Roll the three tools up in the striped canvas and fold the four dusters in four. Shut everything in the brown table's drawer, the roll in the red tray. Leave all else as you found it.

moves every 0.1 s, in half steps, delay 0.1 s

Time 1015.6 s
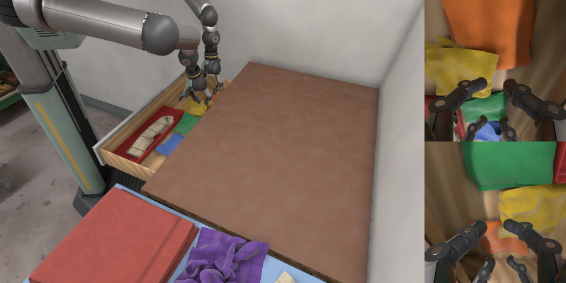C544 R484662480517597515412508546020t500481645i523602629m500518646r477603629e463560403 L494663501498598479589492455019t500519645i523397629m500482646r477399631e452553564

R470452495498500507500 L483450521505500503500
R467452492498500509500 L485452521507500504500
R465454491498500509500 L483454523509500504500
R465458486496500509500 L483458523509500504500
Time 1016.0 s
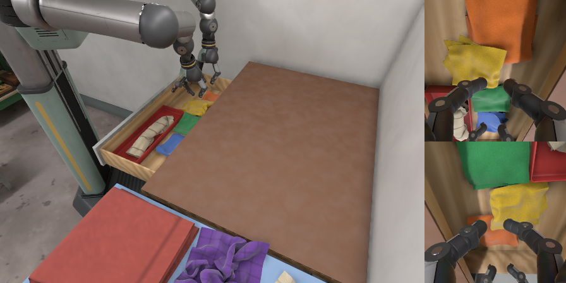C544 R478651479513598515411505546020t500481645i523602629m500518646r477603629e464554401 L490652506496598482589496454019t500519645i523397629m500482647r477399631e451546569

R470468487496500509500 L487468520509500502500
R477478491 L489478515
R486488495 L492488508502500501500
hold
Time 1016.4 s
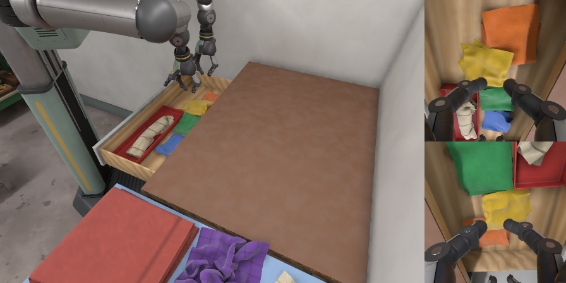C544 R472644477507599513411501546020t500481645i523602629m500518646r477603629e464550399 L488645510494599487589499454019t500519645i523397629m500482647r477399631e450540572

hold
hold
hold
hold
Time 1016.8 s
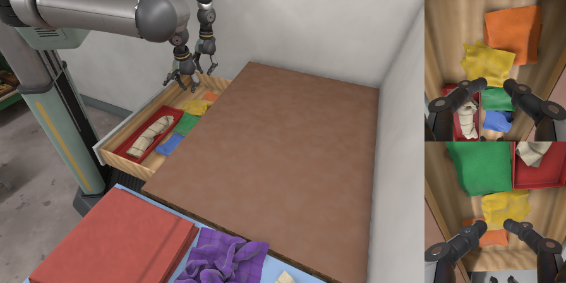C544 R471644477507599513411500546020t500481645i523602629m500518646r477603629e464550399 L487645511494599488589500454019t500519645i523397629m500482647r477399631e450540572

Rt500492503i500496504m500508503r500496504
Rt500474506i500488510m500523505r500487510
Rt500457503i500478515m500544503r500479514
Rt500452498i500479513m500546498r500476514
Rt500463495i500483509m500535495r500482509
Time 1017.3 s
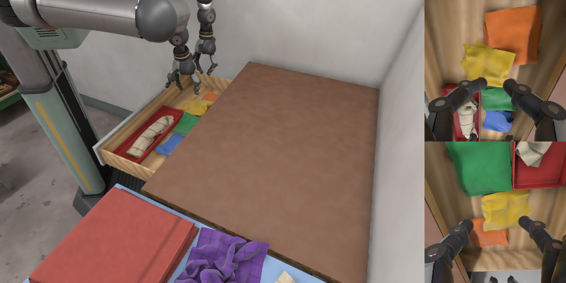C544 R471644477507599513411500546075t500454651i523588640m500547652r477588640e464550399 L487645511494599488589500454019t500519645i523397629m500482647r477399631e450540572

Ri500490504m500519495
Rt500488496i500494502
hold
R498498499t500499499i500497501m500499500r500497501
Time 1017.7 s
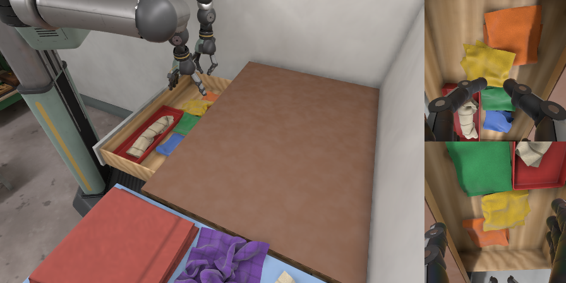C544 R471644477507599513411500546126t500426646i523575646m500573647r477575646e464550399 L487645511494599488589500454019t500519645i523397629m500482647r477399631e450540572

R494498491498502501500t500504499i500495500m500495500r500494500
R490498484496502499500i500495500
R485498475491500496500i500496500m500496500r500495500
R479500466488500495500t500503500i500496500m500496500r500495500e503472505
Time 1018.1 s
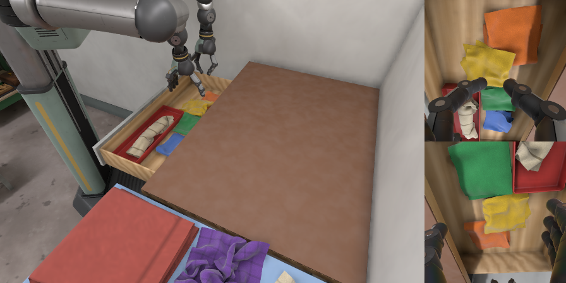C544 R470644474508599510411502547122t500429645i523569647m500568647r477569647e463550398 L487645511494599488589500454019t500519645i523397629m500482647r477399631e450540572

R476500465488500495500t500504500i500495500m500496500r500495500
R478498464488500495500m500496500r500495500e504458515
R478500464486500495500t500503500i500496500m500496500r500496500
R480498464486502493500t500503500i500496500m500496500r500495500e504468522
